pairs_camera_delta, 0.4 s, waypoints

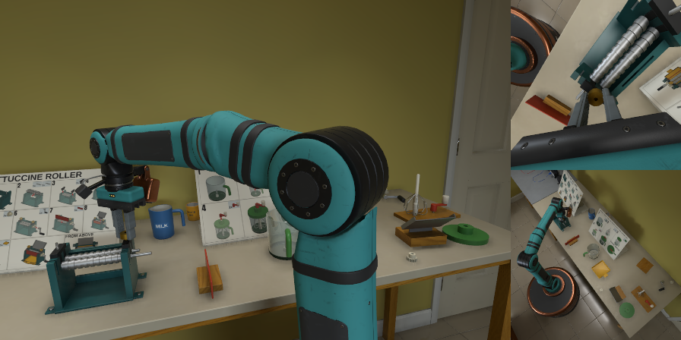R -327 160 775, 3 97 22, -92 -6 39, 25. Base. Camera 472, -3 -97 -23

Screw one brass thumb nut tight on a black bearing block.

position x=+0 y=+0 z=+0 rotation rx=+1.9 ry=+54.9 rz=+12.7 grip=-25
